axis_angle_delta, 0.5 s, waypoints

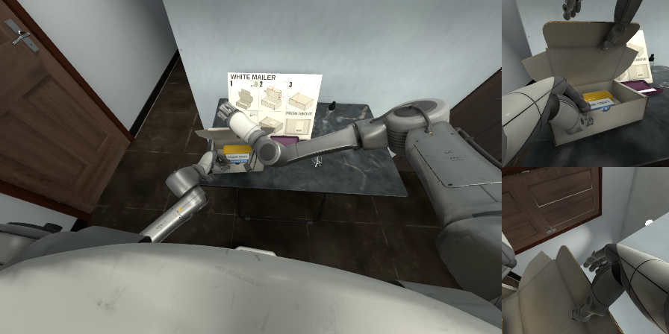R 595 160 234, 73 39 -56, 18 68 71, 86, tips 10 0 134, 25 102 135, 6 102 135, -11 103 131. L 503 176 69, 30 -52 -80, -95 -22 -21, 0, tips 17 -43 134, 25 -57 136, 6 -55 134, -12 -53 131. Base. Camera 123 13 700, 52 8 -85, 16 -99 0

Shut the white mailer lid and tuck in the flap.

right position: 0.3 -1.0 -0.4; rotation: 0.72 0.07 -0.69 7.0; gripper: 8.6; thumb: 0.0 0.0 0.0; index: 0.0 0.0 0.0; middle: 0.0 0.1 0.0; ring: 0.0 0.0 0.0
left position: -0.5 1.5 -0.8; rotation: 0.71 -0.11 -0.70 6.6; thumb: 0.4 -3.3 -1.7; index: -0.5 2.3 -1.1; middle: 0.0 0.9 -0.5; ring: 0.1 0.5 -0.2
base: 0.0 0.0 0.0
